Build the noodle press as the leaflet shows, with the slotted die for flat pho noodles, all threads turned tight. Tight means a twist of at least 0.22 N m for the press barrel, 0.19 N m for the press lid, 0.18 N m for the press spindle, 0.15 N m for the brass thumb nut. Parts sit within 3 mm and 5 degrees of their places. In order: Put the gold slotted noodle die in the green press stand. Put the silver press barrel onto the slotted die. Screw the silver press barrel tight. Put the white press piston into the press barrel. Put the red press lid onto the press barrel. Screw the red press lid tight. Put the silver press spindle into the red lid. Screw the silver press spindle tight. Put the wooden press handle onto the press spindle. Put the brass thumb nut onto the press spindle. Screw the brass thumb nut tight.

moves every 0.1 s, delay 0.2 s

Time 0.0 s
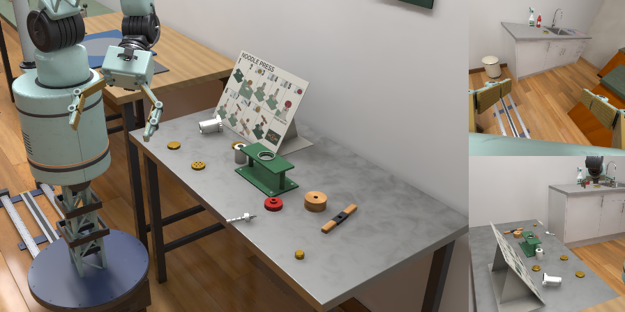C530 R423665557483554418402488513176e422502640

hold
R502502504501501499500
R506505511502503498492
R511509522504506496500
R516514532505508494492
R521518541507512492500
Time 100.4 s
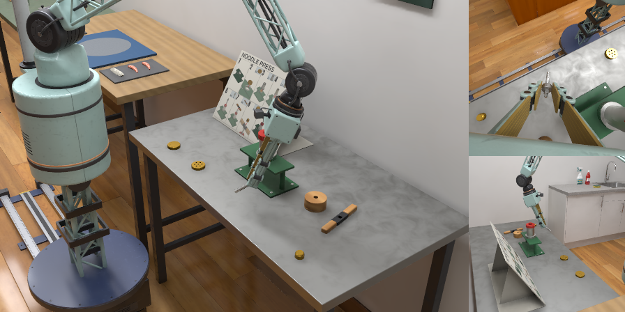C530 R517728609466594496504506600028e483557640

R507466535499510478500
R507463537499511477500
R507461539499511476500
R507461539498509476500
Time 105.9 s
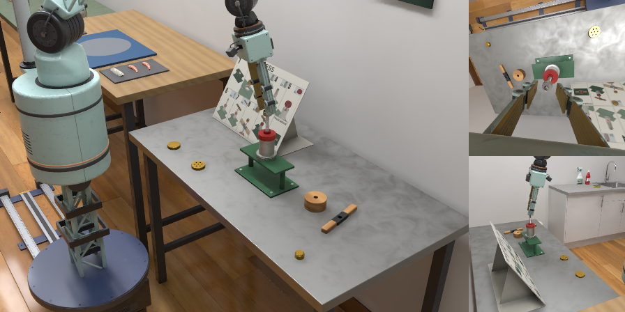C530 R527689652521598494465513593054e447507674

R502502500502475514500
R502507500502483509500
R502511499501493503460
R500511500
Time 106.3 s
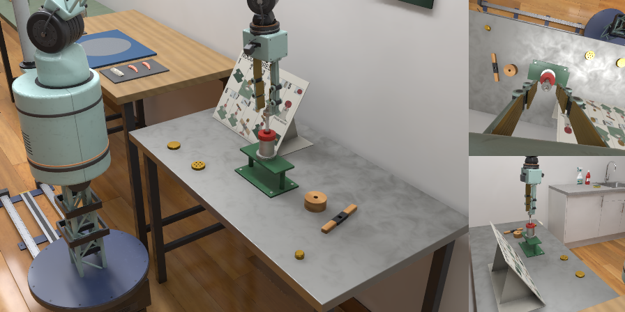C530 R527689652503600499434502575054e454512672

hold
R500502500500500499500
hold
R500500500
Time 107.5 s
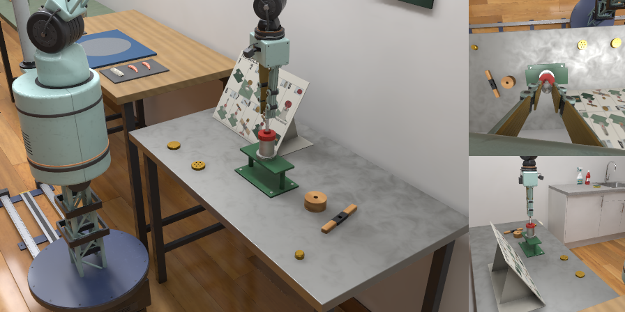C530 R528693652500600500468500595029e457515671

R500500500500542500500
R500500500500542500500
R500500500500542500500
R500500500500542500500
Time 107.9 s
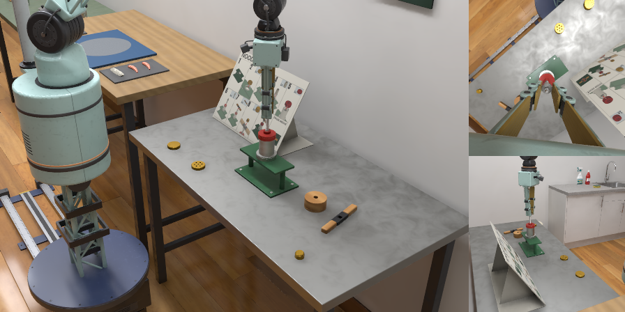C530 R528693652500600500528500596029e457515671

R500500500500542500500
R500500500500543500500
R500500500500543500500
R500500500500542500500
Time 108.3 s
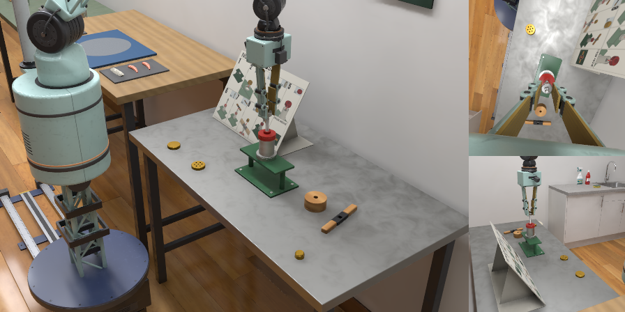C530 R528693652500600500578500563029e457515671

R500500500500542500500
R500500500501542500500
R500500500501542500500
R500500500500542500500
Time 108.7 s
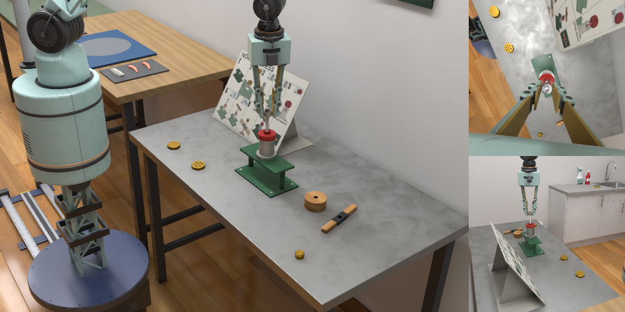C530 R528693652500600500600500507029e457515671

R500500500500542500500
R500500500500543500500
R500500500501543500500
R500500500501542500500
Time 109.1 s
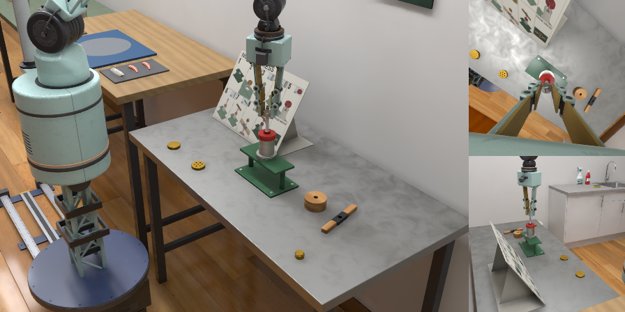C530 R528693652500600500586499448029e458515671

R500500500500542500500
R500500500500542500500
R501500500500542500500
R500500500501540500510
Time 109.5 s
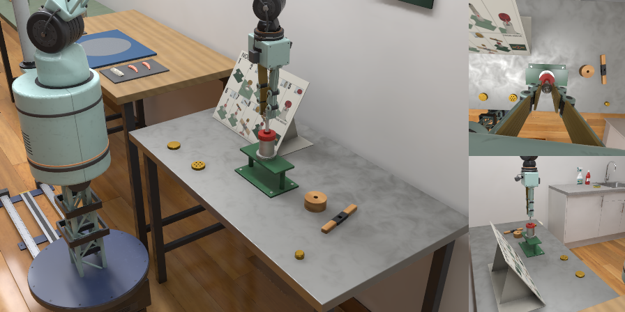C530 R528693652500600500540500409029e458515671

R501500500501527500500
R500500500500513500500
R500500500500504500500
hold
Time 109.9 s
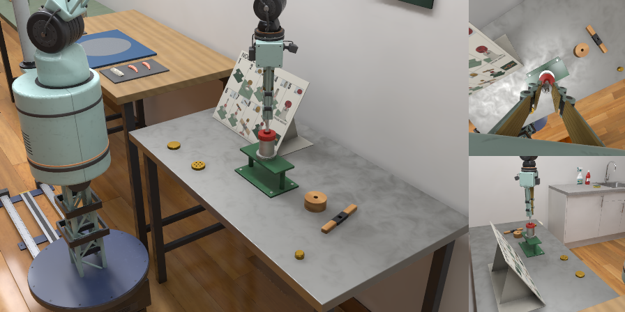C530 R528693652500600500495500400032e458516670

hold
hold
hold
R500500500500483500500
R500500500500466500500
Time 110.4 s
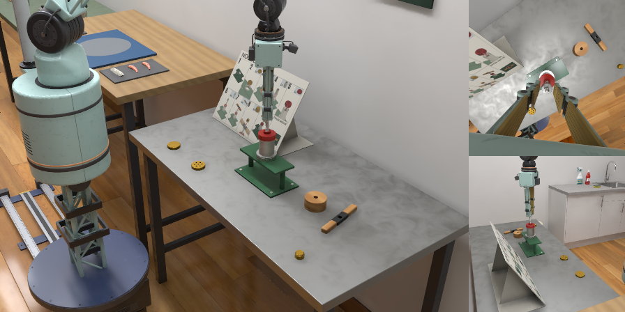C530 R528693652500600500493500400039e458516670

R500500500500457500500
R500500500500457500500
R500500500500457500500
R500500500500457500500
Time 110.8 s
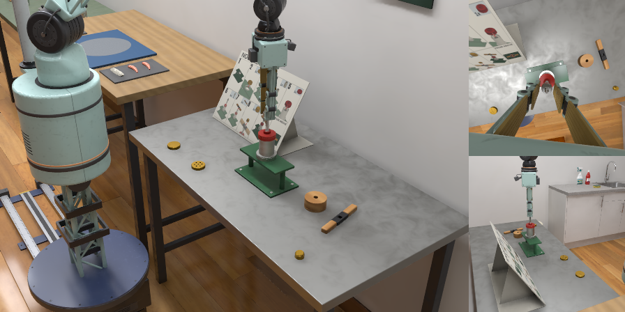C530 R528693652500600500531500405039e458516670

R500500500500457500500
R500500500500458500500
R500500500500458500500
R500500500500457500500
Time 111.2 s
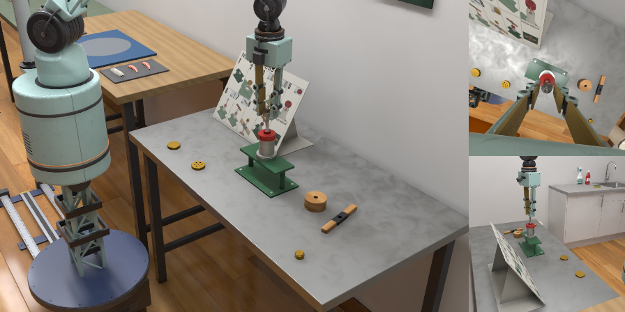C530 R528693652500600500581500441039e458516671

R500500500500457500500
R500500500500457500500
R500500500500457500500
R500500500500457500500
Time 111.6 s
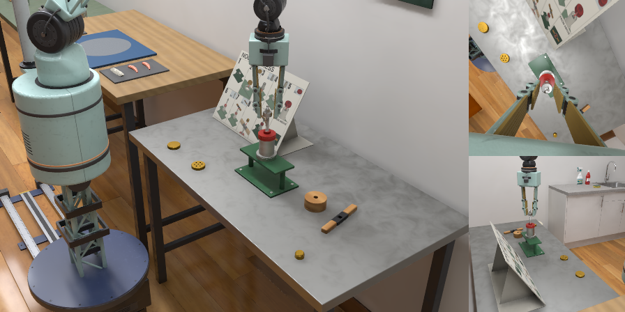C530 R528693652500600500600500498039e458516671

R500500500500458500500
R500500500500458500500
R500500500500457500500
R500500500500457500500
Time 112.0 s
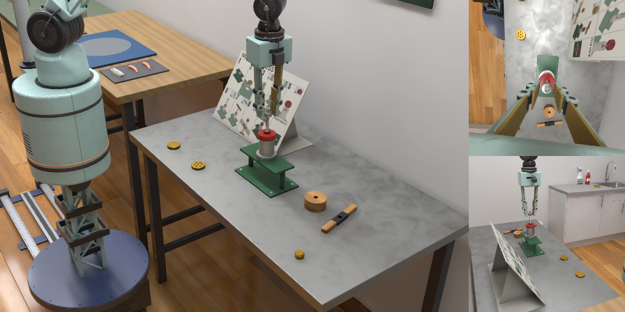C530 R528693652500600500582500557039e458516671

R500500500500457500500
R500500500500458500500
R500500500500458500500
R500500500500458500500
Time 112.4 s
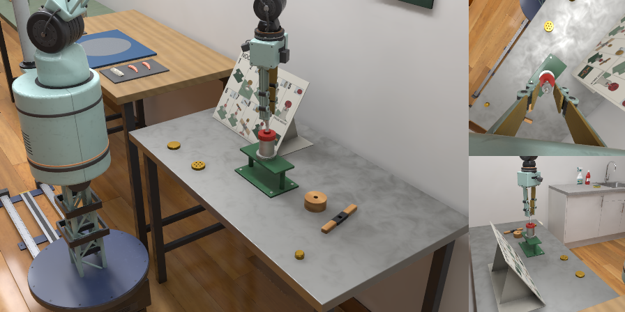C530 R528693652500600500534500594039e458516671

R500500500500457500500
R500500500500457500500
R500500500500457500500
R500500500500457500500
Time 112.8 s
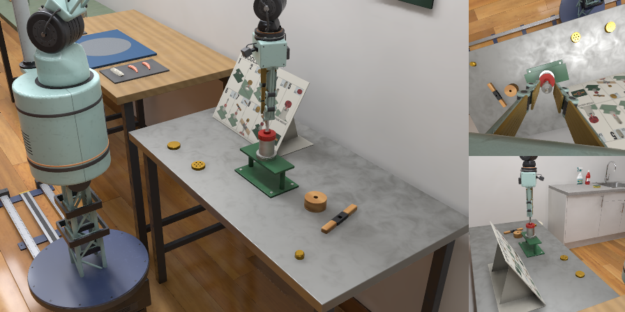C530 R528693652500600500474500597039e458516670

R500500500500458500500
R500500500500457500500
R500500500500457499500
R500500500500457499500
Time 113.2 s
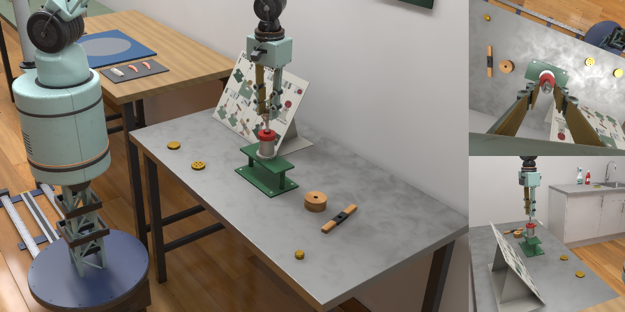C530 R528693652500600500423500563039e458516670

R500500500500458500500
R500500500500458500500
R500500500500457500500
R500500500500457500500
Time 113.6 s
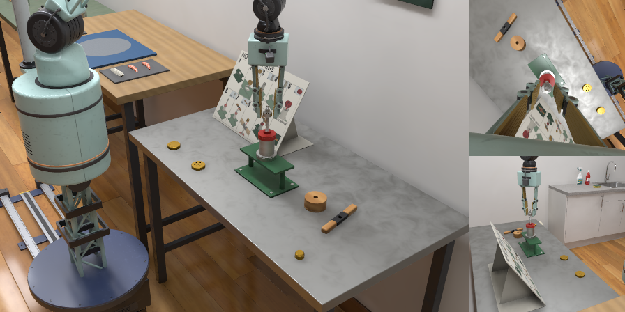C530 R528693652500600500400500507039e458516670

R501500500500457500500
R500501500500458500500
R499500500500458500500
R500500500500460500475
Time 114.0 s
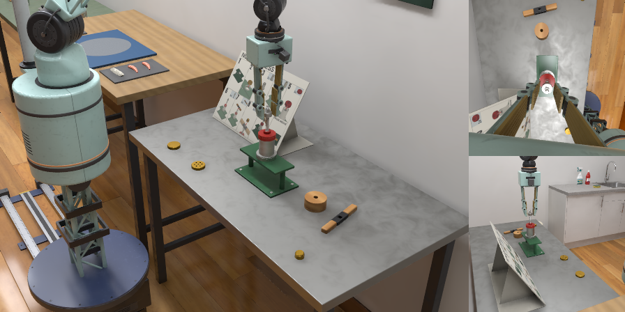C530 R528694652500600500411500455039e458516670

R501500500500472500500
R500500500500487500500
R500500500500496500500
hold
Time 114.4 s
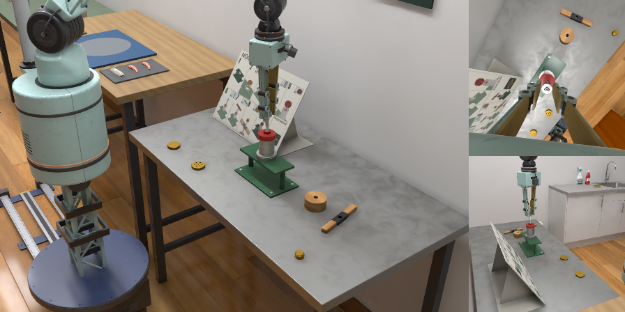C530 R528694652500600500453500412029e458516670

hold
hold
hold
R500500500500517500500
R500500500500535500500
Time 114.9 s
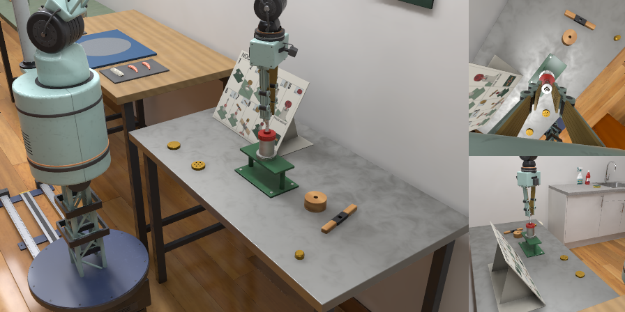C530 R528694652500600500457500410029e458516670

R500500500500543500500
R500500500500543500500
R500500500500543500500
R500500500500543500500
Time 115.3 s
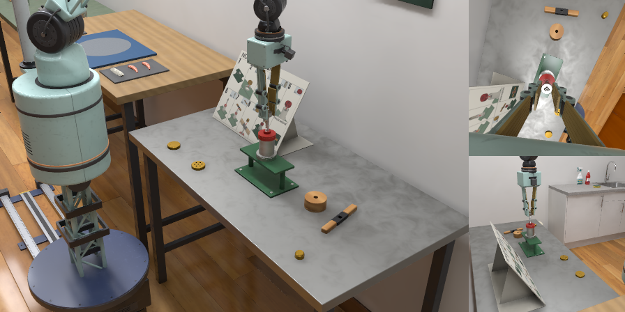C530 R528694652500600500426500433029e458516670

R500500500500543500500
R500500500500542500500
R500500500500542500500
R500500500500543500500
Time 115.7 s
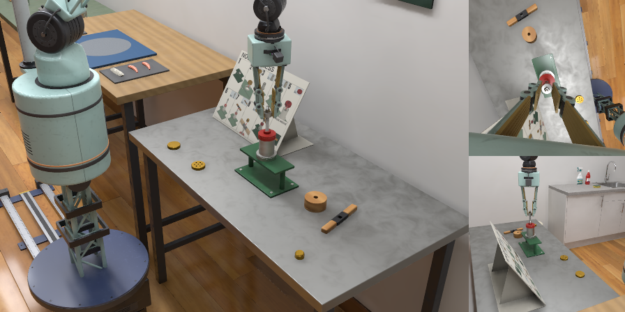C530 R528694652500600500401500489029e458516670

R500500500500543500500
R500500500500543500500
R501500500500543500500
R500500500500543500500
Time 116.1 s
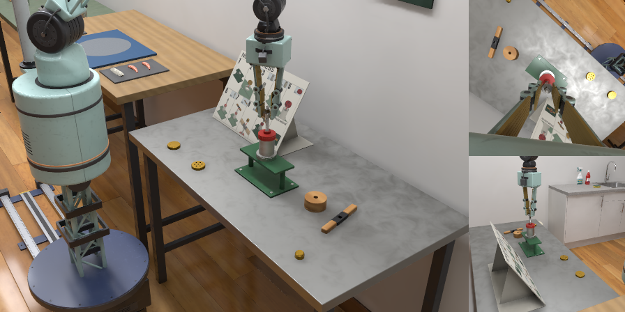C530 R528694652500600500413500549029e458516670

R500500500500542500500
R500500500500542500500
R501500500501543500500
R501500500500543500500
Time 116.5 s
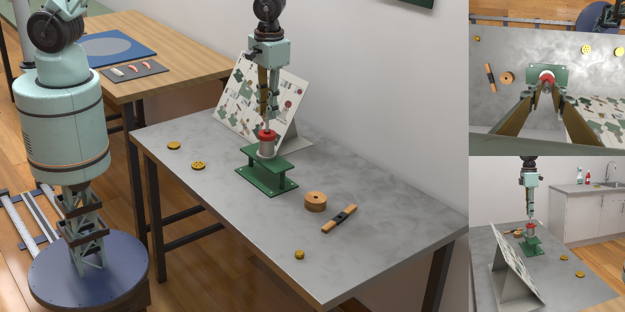C530 R528694652500600500457500590029e458516671

R500500500500543500500
R501500500500543500500
R500500500501543499500
R500500500500542500500
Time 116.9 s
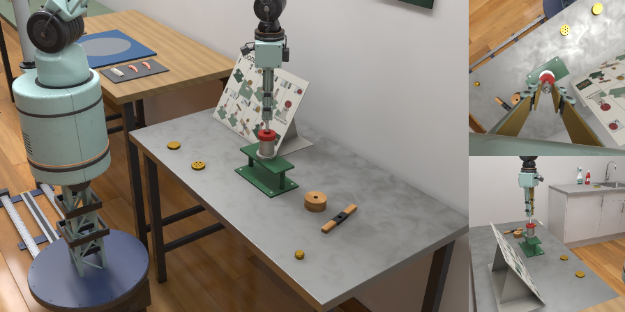C530 R528694652500600499517501599029e458516671

R500500500500542500500
R501500500501543500500
R500500500501543499500
R500500500500543500500
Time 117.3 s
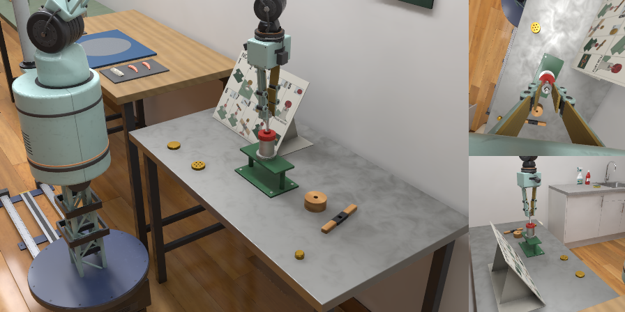C530 R528694652500600500571500571029e458516671

R500500500500543500500
R500500500500543500500
R500500500500543499500
R500500500500542500500
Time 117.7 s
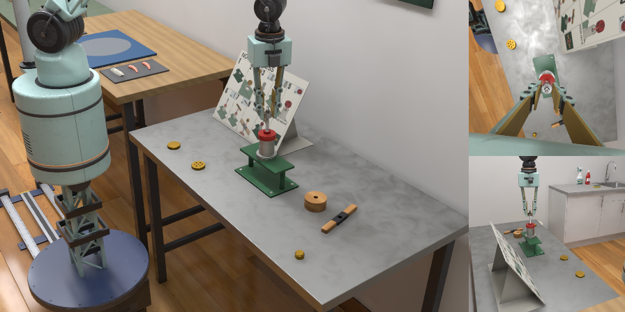C530 R528694652500600500599500516029e458516671

R500500500500542500500
R500500500500543500500
R500500500500543499500
R500500500500543500500
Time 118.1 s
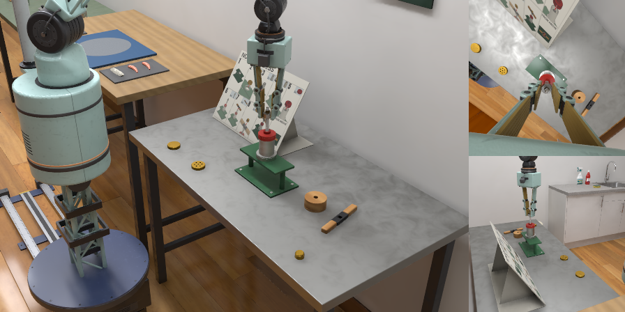C530 R528694652500600500590500456029e458516670

R500500500500543500500
R500500500500542500500
R500500500500543499500
R500500500500540500510
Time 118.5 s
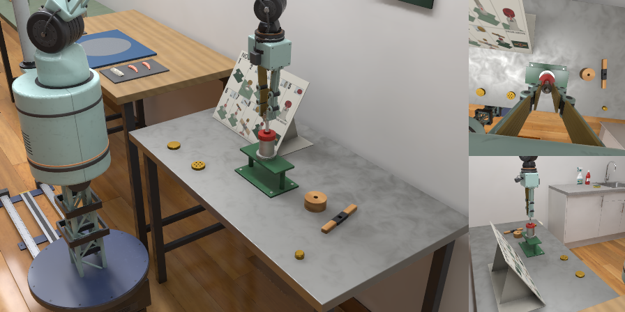C530 R528695652500600500547500412029e459516670

R500500500500527500500
R500500500500513500500
hold
R500500500500501500500
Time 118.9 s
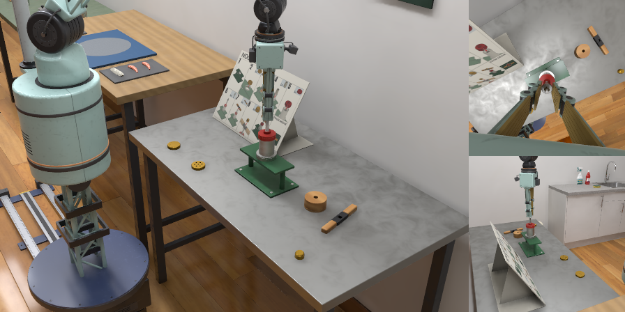C530 R528695652500600500496500400033e459516670

hold
hold
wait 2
R500500500500483500500
R500500500500466500500
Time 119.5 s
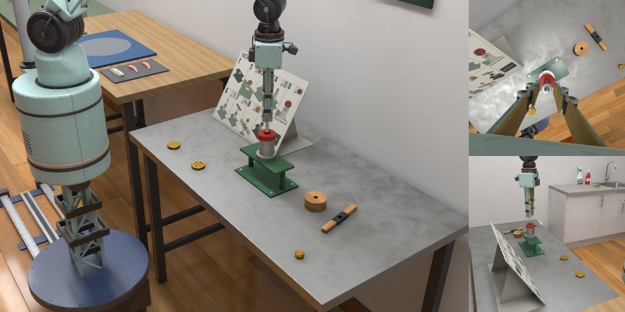C530 R528695652500600500492500400039e458516670

R500500500500457500500
R500500500500457500500
R500500500500457500500
R500500500500457500500
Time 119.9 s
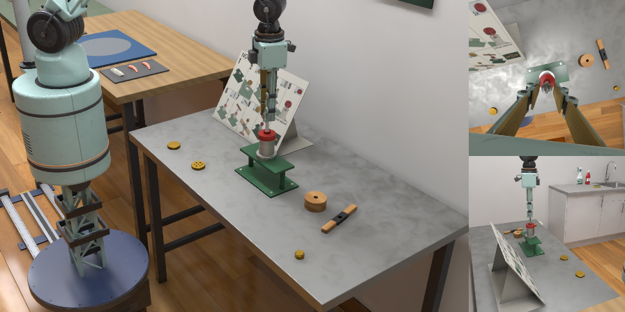C530 R528695652500600500531500405039e458516670

R500500500500457500500
R500500500500457500500
R500500500500457500500
R500500500500458500500
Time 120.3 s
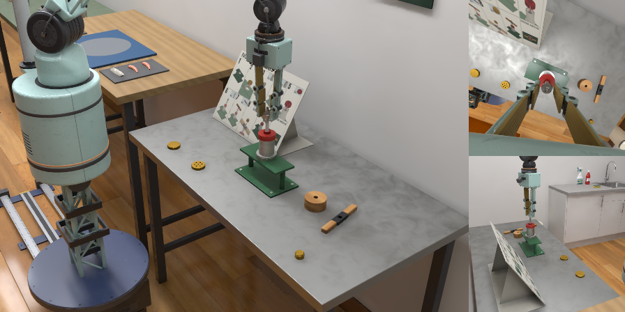C530 R528695652500600500580500440039e458516670

R500500500500458500500
R500500500500457500500
R500500500500457500500
R500500500500457500500
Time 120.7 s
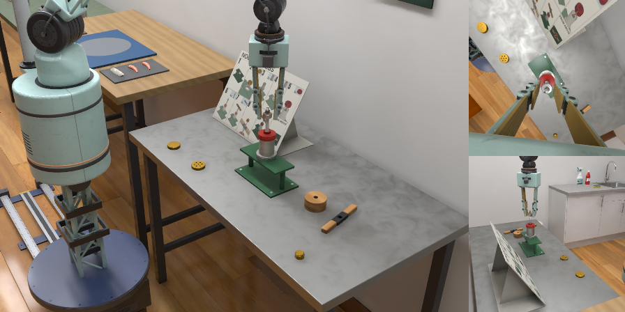C530 R528695652500600500600500498039e458516670

R500500500500457500500
R500500500500458500500
R500500500500458500500
R500500500500457500500
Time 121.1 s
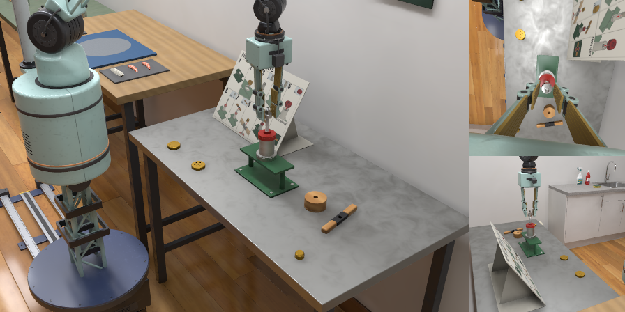C530 R528695652500600500582500557039e458516670

R500500500500457500500
R500500500500458500500
R500500500500458500500
R500500500500457500500
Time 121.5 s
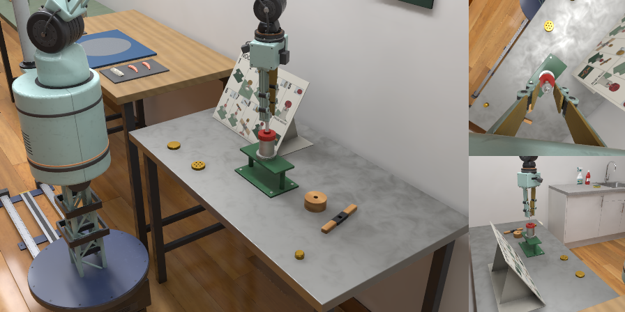C530 R528695652500600500534500594039e458516670

R500500500500457500500
R500500500500457500500
R500500500500457500500
R500500500500458500500
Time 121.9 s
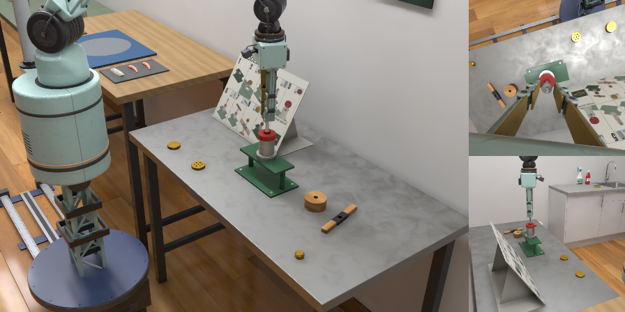C530 R528695652500600500474500597039e459516670

R500500500500458499500
R500500500500457499500
R500500500500457500500
R500500500500457500500
